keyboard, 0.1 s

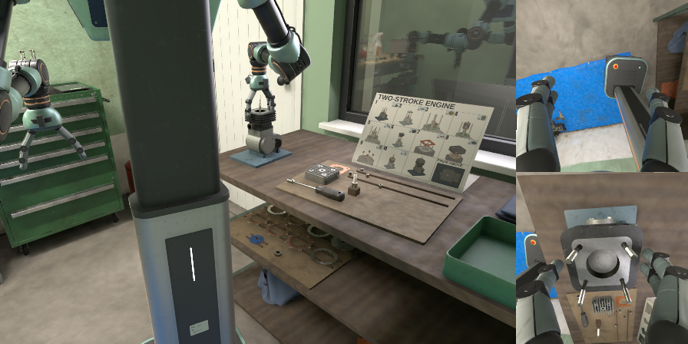R 1 335 1419, 0 100 1, 73 -1 69, 113, tips 0 -66 146, 12 64 146, -12 65 146. L -587 339 915, 1 100 0, 91 0 42, 126, tips 0 75 145, 12 -74 147, -12 -74 147. Base. Camera 540, -1 40 92, 100 2 0

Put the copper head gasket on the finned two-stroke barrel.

R> d8 r21 s2 q3 x23 thumb 0 3 0 index 0 -4 0 middle 0 -4 0
